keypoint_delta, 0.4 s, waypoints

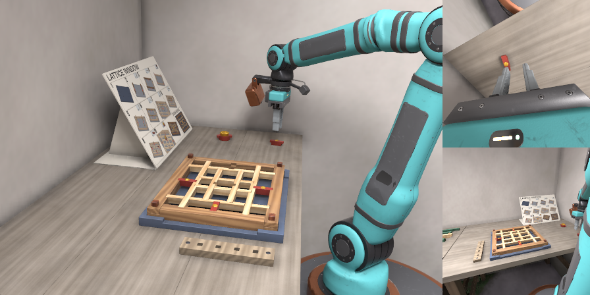R 200 387 1382, -1 100 0, -36 -1 -93, 28. Camera 1264, 1 32 95, 100 -4 0

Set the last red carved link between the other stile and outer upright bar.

R505534529502500502502500502
